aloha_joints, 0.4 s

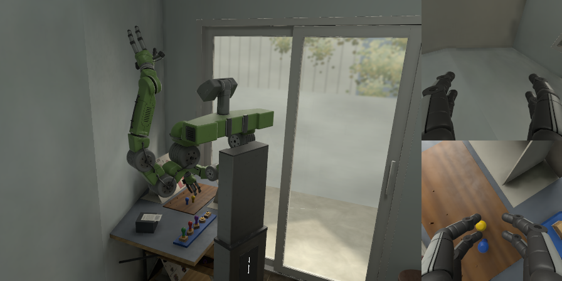R joints -3 13 37 43 19 -122 -127, 556 -269 104, -9 -39 -92, -98 18 2, 35, tips 18 -26 146, 18 26 147, -18 26 146, -18 -26 146. L joints 86 47 87 64 -99 51 -135, 263 287 1101, 66 -31 68, 26 -76 -60, 126, tips 18 74 147, 18 -74 147, -18 -74 147, -18 74 147. Torso joints 817. Base. Camera -1061 1103 1099, 70 -66 -28, -68 -73 2
[1.492, 0.815, 1.511, 1.109, -1.728, 0.883, -2.357, 1.00, 0.018, 0.074, 0.147, 0.018, -0.074, 0.147, -0.018, -0.074, 0.147, -0.018, 0.074, 0.147, -0.049, 0.228, 0.641, 0.744, 0.334, -2.121, -2.224, 0.28, 0.018, -0.026, 0.146, 0.018, 0.026, 0.147, -0.018, 0.026, 0.146, -0.018, -0.026, 0.146, 0.817, 0.000, 0.000, 0.000]

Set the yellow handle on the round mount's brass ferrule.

[1.495, 0.815, 1.510, 1.110, -1.725, 0.881, -2.357, 1.00, 0.018, 0.074, 0.147, 0.018, -0.074, 0.147, -0.018, -0.074, 0.147, -0.018, 0.074, 0.147, -0.015, 0.284, 0.545, 0.754, 0.225, -1.941, -2.476, 0.28, 0.018, -0.026, 0.146, 0.018, 0.026, 0.147, -0.018, 0.026, 0.146, -0.018, -0.026, 0.146, 0.817, 0.000, 0.000, 0.000]
